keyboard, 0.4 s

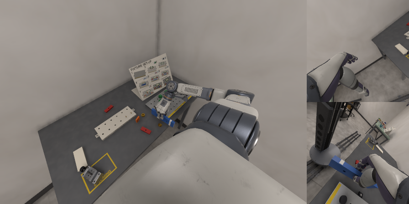R 65 618 385, -3 100 -2, -62 -3 -79, 10, tips 15 34 124, 24 59 126, 6 59 126, -10 43 56, -22 42 51. L -561 237 -238, 0 100 0, 71 0 -71, 96, tips 15 12 123, 21 -106 124, 4 -106 125, -13 -107 122, -28 -104 102. Base. Head -45 50. Camera 721, 0 77 64, 100 0 0

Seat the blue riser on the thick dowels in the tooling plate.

R> a59 s40 k5 e8 j7 x10
